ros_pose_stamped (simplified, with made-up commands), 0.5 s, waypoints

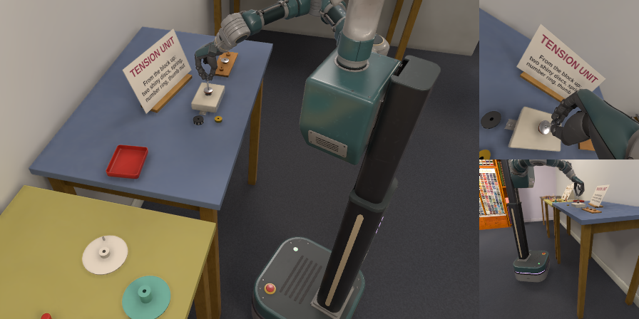R 556 -95 988, -1 0 -100, 100 5 -1, 8, tips 15 34 124, 24 56 126, 6 58 126, -10 41 61, -22 39 56. Base. Camera -176 835 1798, 37 -59 -72, -84 -55 1
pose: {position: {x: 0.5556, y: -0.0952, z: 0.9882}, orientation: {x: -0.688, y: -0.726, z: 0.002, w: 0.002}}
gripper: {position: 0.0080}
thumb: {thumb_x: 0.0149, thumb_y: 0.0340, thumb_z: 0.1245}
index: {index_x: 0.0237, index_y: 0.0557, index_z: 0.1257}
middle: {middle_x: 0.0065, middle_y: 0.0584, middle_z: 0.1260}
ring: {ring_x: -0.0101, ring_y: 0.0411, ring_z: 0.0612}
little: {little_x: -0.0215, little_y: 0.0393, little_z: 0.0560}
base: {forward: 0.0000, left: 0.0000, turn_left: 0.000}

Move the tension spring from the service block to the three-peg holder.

pose: {position: {x: 0.5844, y: -0.1725, z: 1.0145}, orientation: {x: -0.687, y: -0.726, z: 0.002, w: 0.003}}
gripper: {position: 0.0000}
thumb: {thumb_x: 0.0154, thumb_y: 0.0398, thumb_z: 0.1231}
index: {index_x: 0.0231, index_y: 0.0527, index_z: 0.1247}
middle: {middle_x: 0.0064, middle_y: 0.0557, middle_z: 0.1249}
ring: {ring_x: -0.0102, ring_y: 0.0413, ring_z: 0.0609}
little: {little_x: -0.0215, little_y: 0.0403, little_z: 0.0551}
base: {forward: -0.0001, left: 0.0001, turn_left: 0.000}
